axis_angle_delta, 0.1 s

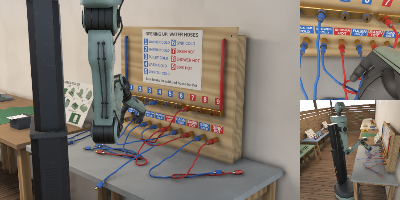R 275 437 204, -14 40 -91, 99 10 -11, 48, tips 20 11 149, 20 102 150, 8 53 89, -14 49 80. Base. Camera -115 -1353 683, 26 95 -20, 96 -26 -1

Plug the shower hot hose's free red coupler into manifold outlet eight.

position: -4.7 3.3 -2.6; rotation: 0.19 -0.05 0.98 15.3; gripper: 4.8; thumb: -0.1 0.0 0.0; middle: 0.0 -0.1 0.0; ring: 0.0 0.0 0.0
base: 0.0 0.0 0.0
